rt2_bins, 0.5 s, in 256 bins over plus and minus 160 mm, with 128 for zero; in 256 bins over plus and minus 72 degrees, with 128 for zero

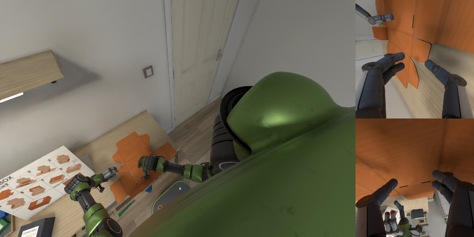R 386 47 841, -1 46 -89, -99 11 7, 69, tips 0 -44 146, 12 42 147, -12 42 147. L 502 200 851, 7 -77 -63, -3 63 -77, 40, tips 0 29 146, 12 -28 147, -12 -28 147. Base. Camera 89 -44 1771, 44 -36 -82, -64 -77 0

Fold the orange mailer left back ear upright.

0 128 128 127 128 128 128 114 128 128 128 128 128 128 128 128 128 128 129 128 127 129 129 174 128 128 128 128 128 128 128 128 128 128 128 128
